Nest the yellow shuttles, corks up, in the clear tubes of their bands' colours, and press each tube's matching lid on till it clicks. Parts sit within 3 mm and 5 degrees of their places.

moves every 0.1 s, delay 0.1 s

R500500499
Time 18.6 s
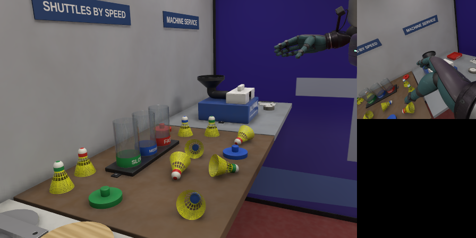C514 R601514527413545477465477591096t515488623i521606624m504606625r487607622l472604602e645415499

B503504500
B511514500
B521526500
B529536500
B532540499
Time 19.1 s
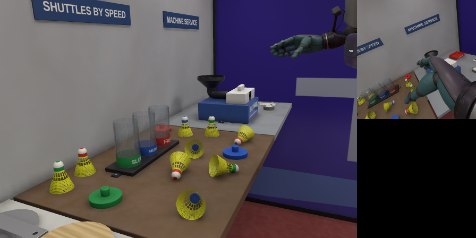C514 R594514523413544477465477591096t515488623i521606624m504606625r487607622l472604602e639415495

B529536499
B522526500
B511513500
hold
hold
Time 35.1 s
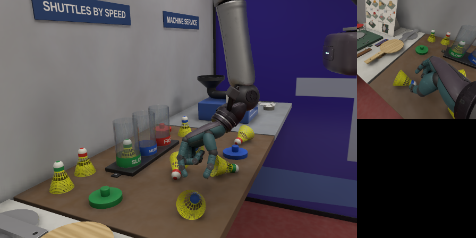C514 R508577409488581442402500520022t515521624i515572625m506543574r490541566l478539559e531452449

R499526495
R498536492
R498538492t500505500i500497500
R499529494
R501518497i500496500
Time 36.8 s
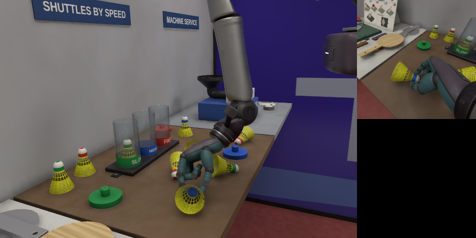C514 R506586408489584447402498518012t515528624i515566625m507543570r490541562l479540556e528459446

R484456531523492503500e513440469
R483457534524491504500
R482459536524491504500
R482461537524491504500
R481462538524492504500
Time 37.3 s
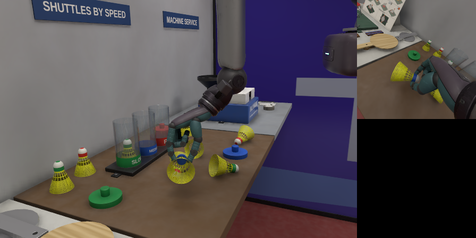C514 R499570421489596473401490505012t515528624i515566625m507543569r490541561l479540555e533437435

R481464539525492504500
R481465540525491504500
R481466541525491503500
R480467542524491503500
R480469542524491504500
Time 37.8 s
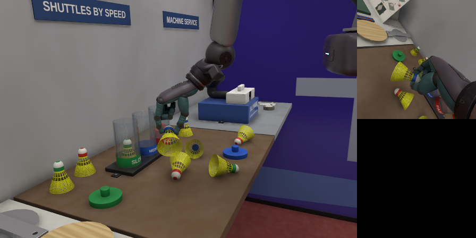C514 R491556437485599504402486489012t515528624i515566625m507543569r490541561l479540555e540424426

R480470542525491504500
R480471542525492504500
R480472543525492504500
R480474544524492504500
R480476545525491504500
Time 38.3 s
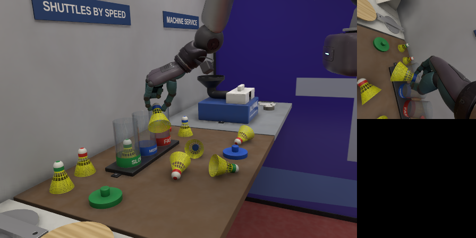C514 R482544454478592534405487473012t515528624i515566625m507543569r490541561l479540555e543420420

R479478546525491504500e491513486
R479481547525491504500e488517488
R478485548524491504500e484523491
R479490548523492504500e481528495
R481497542520493503500e480532499
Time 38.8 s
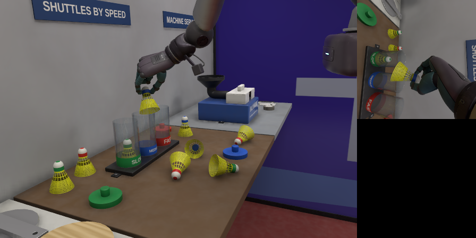C514 R473536473468575558409494458012t515528624i515566625m507543569r490541561l479540555e540424415

R486504534516494503500e482530502
R492505522
R496503512
R499501505
R501500502501500500500
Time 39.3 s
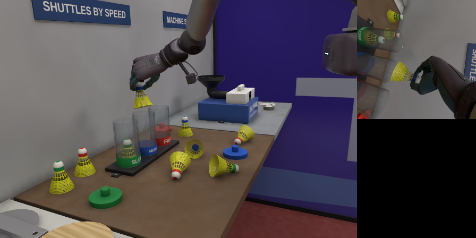C514 R467536486461561569413500451012t515528624i515566625m507543569r490541561l479540555e534433416

hold
hold
R502505501499500501500
R503511503498501501500
R503516503
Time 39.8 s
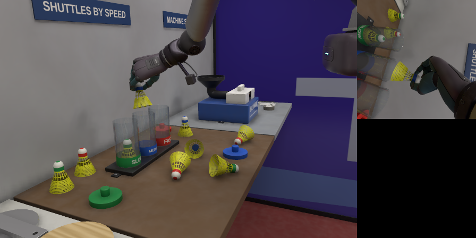C514 R467536486461560569413500451012t515528624i515566625m507543569r490541561l479540555e533434416

R502518503
R502520503
R501520502
R502520500
R503519497499500500500
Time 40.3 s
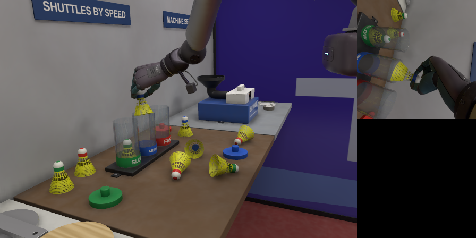C514 R467543487461561569413499452012t515528624i515566625m507543569r490541561l479540555e531440417

R505517494497500499500
R506514492493500497500
R507514491490500495500
R506513492488500494500
R505512495488500494500
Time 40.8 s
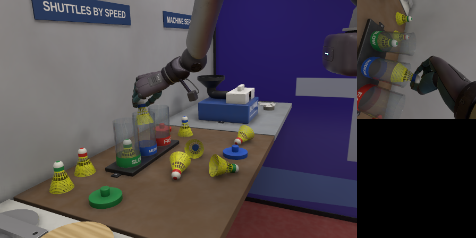C514 R468550485463566565413499452012t515528624i515566625m507543569r490541561l479540555e529443419

R503510498489500494500t500503500i500497500
R502508500t500501500i500499500
R501506501t500499500i500501500
Rt500498500i500502500
R501501500i500501500
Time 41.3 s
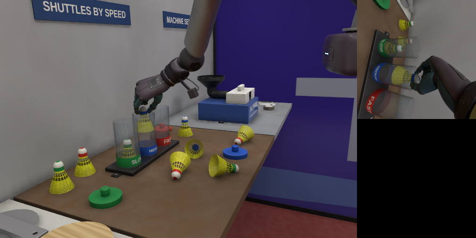C514 R469555483468576557412499452013t515527624i515567625m507543569r490541561l479540555e530441426

hold
Rt500499500m500500502r500500502l500500502
Rt500499500m500499503l500499503
Rt500499500i500501500m500500504
Rt500499500r500500502l500499503
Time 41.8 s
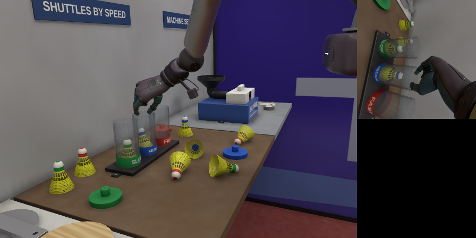C514 R469556483468576556412499452015t515526624i515568625m507543570r490541563l479540557e530441426

Rl500500502
Rm500501502r500500502
Rr500499501
R503497501r500499501
R507488501
R515481503500503500500
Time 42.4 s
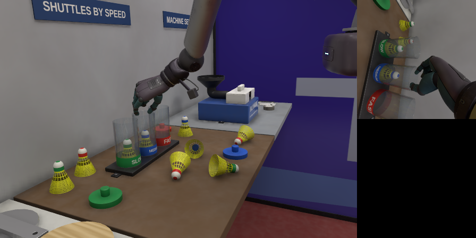C514 R469555483468576556412499452017t515525624i515569625m507544574r490540565l478539560e530441426

R530484506499510500500
R544493509499518500500t500495500i500504500e504490482
R554503510499523500500
R558509511499526500500
R559513512499527500500t500499500
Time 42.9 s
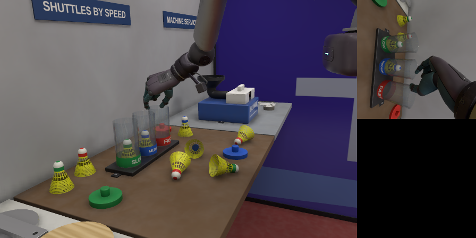C514 R481552486476577560406498465022t515522624i515572625m507544574r490540566l478539560e532436423

R559515513500527500500
R559516513500527499500
R559517513500527499500
R559518513499527499500
R558519513499527500500
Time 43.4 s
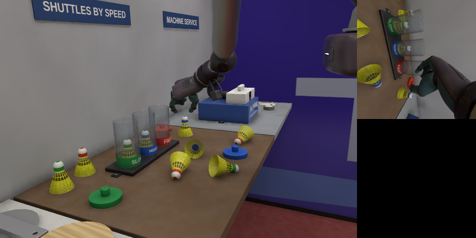C514 R504558491499578563400498501023t515520624i515573625m507544574r490540566l478539560e530441415

R557520513499527500500
R557521513499527500500
R556522514500526500500
R557523514499527499500
R556525514499527499500
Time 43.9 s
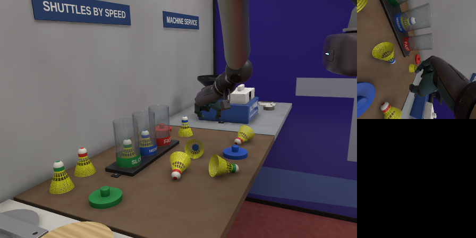C514 R527566496521579558407499536023t515520624i515573625m507544574r490540566l478539560e527450414

R552526514499525499500
R544525512500521500500
R535521510500515500500
R522513507500509500500
R512507504
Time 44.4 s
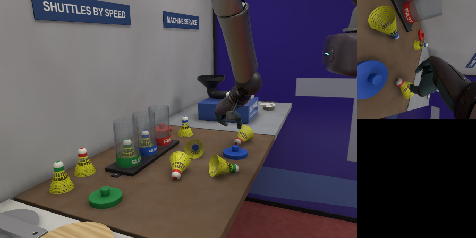C514 R547575500539579548422500563023t515520624i515573625m507544574r490540566l478539560e525461417

hold
hold
hold
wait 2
R503512503
R504525505
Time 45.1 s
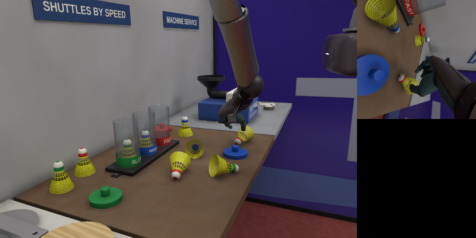C514 R549577501541579546425500566023t515520624i515573625m507544574r490540566l478539560e524463418

R506535506
R506537506t500505500i500495500
R506529505
R504518503t500505500i500495500
Rt500504500i500495500
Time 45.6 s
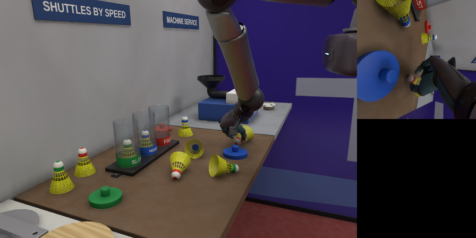C514 R551589503541579546425500566018t515524624i515570625m507544574r490540566l478539560e523475421

Rt500504500i500495500
R501501501t500504500i500495500
Rt500502499i500497499
Rt501504499i501495499m500500497r500500498l501500498
Rt501506499i501494499r500500497
Rm500500497l500500497
Rt501505499m500500497r500501498
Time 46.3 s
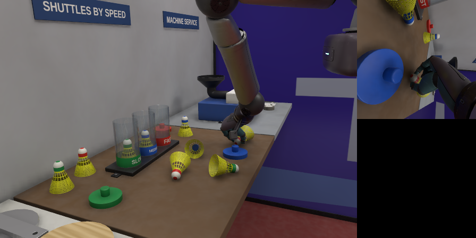C514 R551591504541579546425500566012t515527624i515565626m507544572r491540563l479540558e523477422

R501494500499501502500
R500483501498502504500m500500498r499501498l500501499
R497469501496504509500
R492459502493506514500
R487453503491508518500
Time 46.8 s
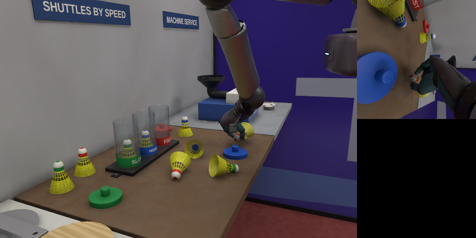C514 R550585504538582543427498568012t515527624i515565626m507544569r490541561l478540556e524471424

R483451504490509521500
R478452504489509522500
R475454504489509522500
R471456504489509522500
R469458504489509522500
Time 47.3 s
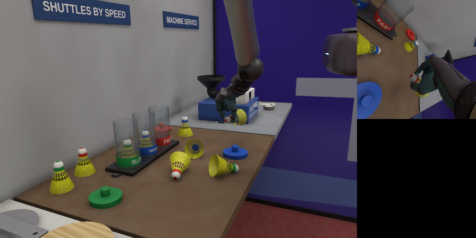C514 R541568504517595528437489577012t515527624i515565626m507544569r490541561l478541555e531443440

R467460504489510523500
R465462504489510523500
R464464504489510523500
R462465503489509522500
R461467503489509522500
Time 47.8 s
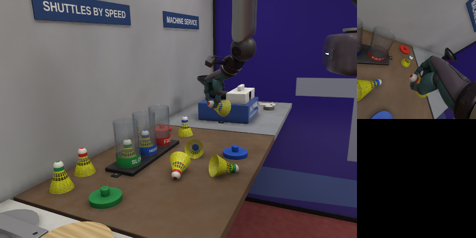C514 R527553505490599512452485587012t515527624i515565626m507544569r490541561l478541555e545424450

R460469503489509522500
R459472503489509523500
R458473503489509523500
R457476503489509523500
R456477503489509523500
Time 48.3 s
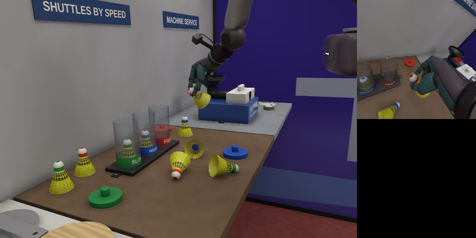C514 R509542505462593501468486594012t515527624i515565626m507544569r490541561l478541555e556416456

R455480503489509522500
R454483502489510522500e500508513
R453487502490510522500e495513513
R451492502490510523500e491519515
R455499502491508520500e489524516
